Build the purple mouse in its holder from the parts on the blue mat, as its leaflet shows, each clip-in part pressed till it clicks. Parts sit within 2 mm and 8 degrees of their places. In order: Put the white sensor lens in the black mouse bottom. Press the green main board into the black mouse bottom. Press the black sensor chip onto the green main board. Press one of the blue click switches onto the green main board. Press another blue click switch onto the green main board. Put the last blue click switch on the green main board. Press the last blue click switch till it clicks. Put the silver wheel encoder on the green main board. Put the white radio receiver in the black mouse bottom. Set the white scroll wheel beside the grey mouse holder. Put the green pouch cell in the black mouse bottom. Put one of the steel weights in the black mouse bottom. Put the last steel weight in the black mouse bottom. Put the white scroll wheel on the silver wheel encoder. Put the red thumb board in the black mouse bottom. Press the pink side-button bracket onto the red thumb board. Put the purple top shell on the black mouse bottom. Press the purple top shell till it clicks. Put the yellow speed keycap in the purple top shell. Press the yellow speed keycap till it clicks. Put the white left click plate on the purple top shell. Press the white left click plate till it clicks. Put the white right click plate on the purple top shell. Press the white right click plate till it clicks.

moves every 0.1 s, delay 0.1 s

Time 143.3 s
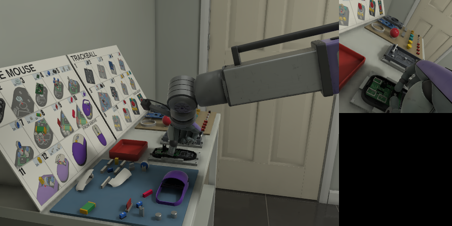C517 R504589449482598506529500596000t518534604i519560604m507533570r492529565l483531557e531534412

Ri499502501
R500492500i500501500
R500479498499501499500
R498472488498503498500m500501507r500500503l500499504
R493475472497504498500i499500500m500501511r499501507l500499506
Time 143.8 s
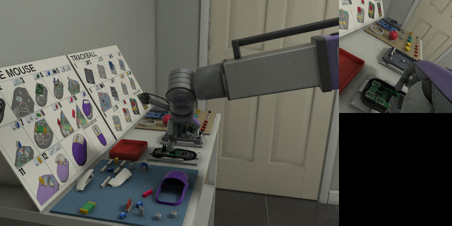C517 R504583449483598505531501595000t518532604i519562605m507533570r492529565l483531557e531530411

R489484459497505497500m500502511r499501505l500501509
R487492452497505497500t500501500m499503508r500500503l500502506
R486498450496505497500m499502506r500501503l500501504
R486499449496505497500m500501503r500501503
R486499449495505497500m500501503r499501503l500501502
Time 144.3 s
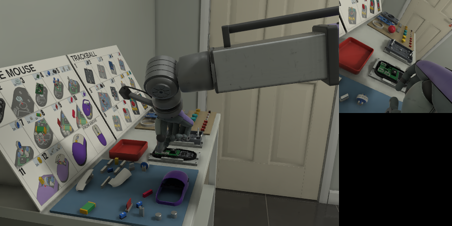C517 R497578426488599501539504592001t518533604i518563605m506535585r492530573l482531566e522523396

R486499449495505497500r499501503l500501502
R487501449495505497500r500501503l500501502
R487502450496505497500l500501502
R488506455496505498500
R490512463496504498500l500500502
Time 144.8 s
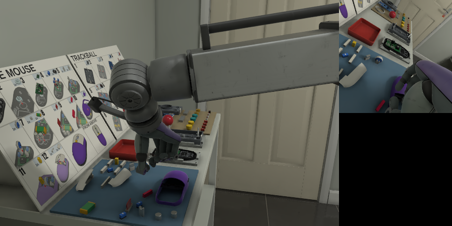C517 R490578399493600495548508588001t518534604i518563605m506536587r492531578l482532569e510522376

R493516473496504499500
R495515482497503499500
R498510490
R500504496
hold
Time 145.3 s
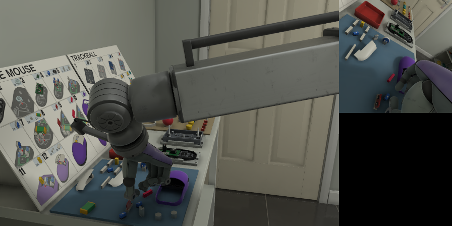C517 R487585387495599491552510585001t518534604i518563605m506536587r492531578l482532570e503527367

hold
R499504502
R498508503
R498509502
R500508501
R501507501
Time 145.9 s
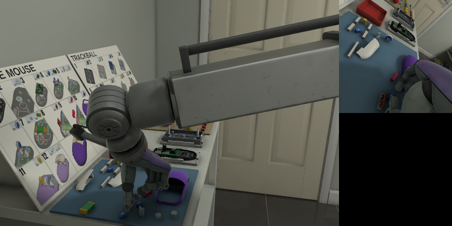C517 R486588388495599491552510585001t518534604i518563605m506536587r492531578l482532570e502530368

R501505501
R501503500
R501502500
hold
hold
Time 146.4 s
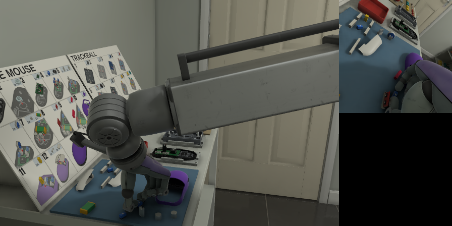C517 R486591388495599491552510585001t518534604i518563605m506536587r492531578l482532570e502533368

hold
hold
R502498501
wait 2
R501499500
hold
Rt500502500i500498500
Rt500505500i501495499
hold
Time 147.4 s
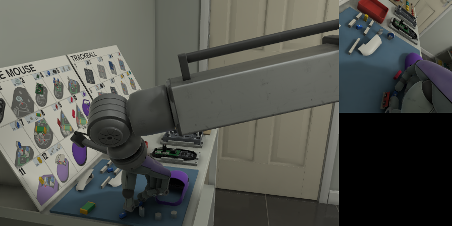C517 R486591388495599491552510585000t518535604i518561605m506536587r492531578l482532570e502533368

Ri501495499
Rt500500498i500498499r500500499l501500500
Rt500502497i500497498m500499496r500499496l501499497
Rm500498496l502499496
Rt501505498i501496498m500498496r500499496
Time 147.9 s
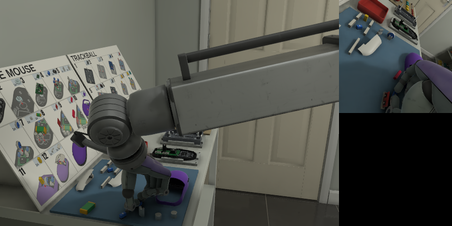C517 R486591388495599491552510585000t517536604i519558604m506536584r492531576l482532568e502533368

Rt501505498m500498496r500499496l502499496
R501495501500498500500i501496498m500498496r500499496l501499496
R501490501500496500500t501506497m500499496r500499496l501499496
R501483502500493501500m500499496r500499496l501500496
R501479505501489501500m500499496r500499496
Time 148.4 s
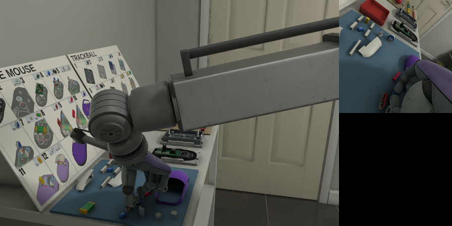C517 R486589388495599491549510587000t518537604i519558604m506533578r492529571l483530562e503531368

R502478515501482501500m500499496r500499496l501500498
R504480525502475501500m500499496r500499496l500500498
R505487532502472502500
R505494536502471502500m500500497r500500497l500501499
R505498538502471502500
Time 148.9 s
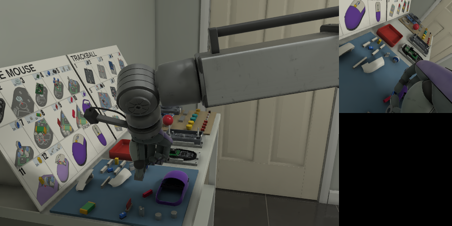C517 R487580399497600491511509599000t518537604i519558604m507532573r492528566l483530558e513523374

R506499537501472503500
R506499537501472503500m500501498r499501498l501500500
R506500537501472503500
R505500538501471503500
R505500538501471503500
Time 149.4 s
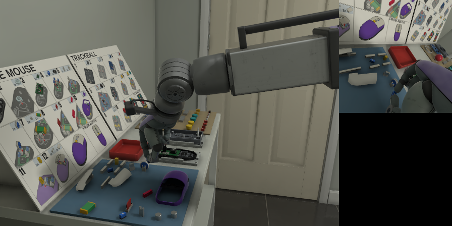C517 R490580419498600492460507591000t518537604i519558604m507533570r492529565l483531557e528523392

R506499538500472504500
R506499538500472504500
R506499538500471503500
R505500538499472503500
R505504536499472503500
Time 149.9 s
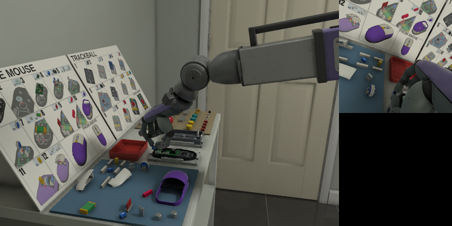C517 R492580438499600491419504559000t518537604i519558604m507533570r492529565l483531557e540524417

R504509532499474503500
R503513522499481502500
R502514510499489502500
R501510502
R501503501
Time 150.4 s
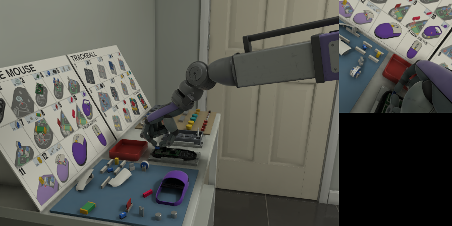C517 R493586449498599489404502528000t518537604i519558604m507533570r492529565l483531557e543530438

hold
hold
R501499500498500500500
R501499500496500501500
R501499501494500502500
R501500501494500502500
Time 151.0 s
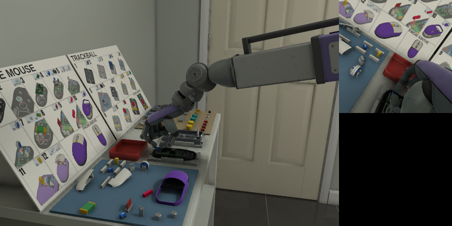C517 R493587450498599486404502528000t518537604i519558604m507533570r492529565l483531557e543531440

R501500501494500501500
R502500500495500501500
R502499500495500502500
R502500501495500502500
R501501501
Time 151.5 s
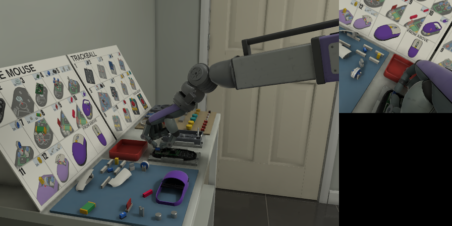C517 R493587449495597476404502528000t518537604i519558604m507533570r492529565l483531557e544532444

R501502500
hold
R501501500
R500501500
R500501500
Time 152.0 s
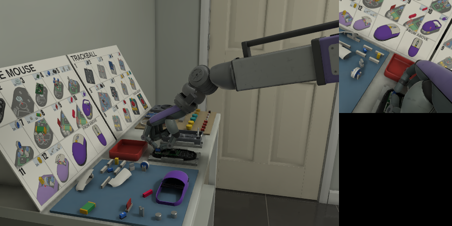C517 R493588449494596474404502528000t518537604i519558604m507533570r492529565l483531557e544533445

R501500500
hold
hold
hold
R501502500
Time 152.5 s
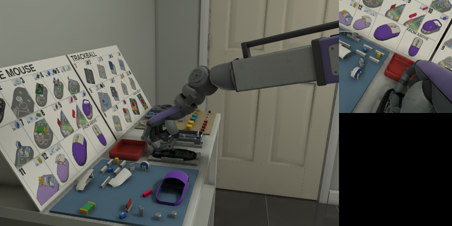C517 R493588449494596474404502528000t518537604i519558604m507533570r492529565l483531557e544534445

R501505500
R501507500
R501508500
R501510500
R501511500
